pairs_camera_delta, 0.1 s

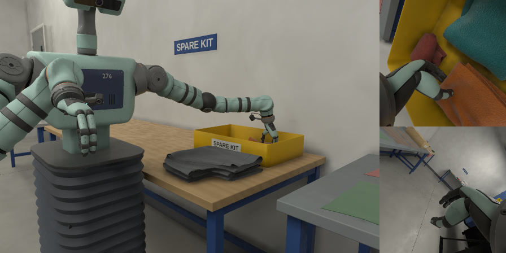R -198 44 533, 17 98 -10, 51 -18 -84, 37, tips 13 14 104, 17 64 105, 3 64 105. L 382 86 1371, -18 76 63, -66 -57 50, 30, tips 13 -18 104, 18 -61 105, 3 -60 105. Base. Camera 349, 0 -99 -16

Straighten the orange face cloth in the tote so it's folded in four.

R: position x=+0 y=+0 z=+0 grip=+1 thumb thumb_x=+0 thumb_y=+0 thumb_z=+0 index index_x=+0 index_y=+0 index_z=+0 middle middle_x=+0 middle_y=+1 middle_z=+0 | L: position x=+0 y=-9 z=-3 rotation rx=-2.5 ry=+1.1 rz=-1.7 grip=-1 thumb thumb_x=+0 thumb_y=+0 thumb_z=+0 index index_x=+0 index_y=+1 index_z=+0 middle middle_x=+0 middle_y=-1 middle_z=+0 | base forward=+0 left=+0 turn_left=+0.0
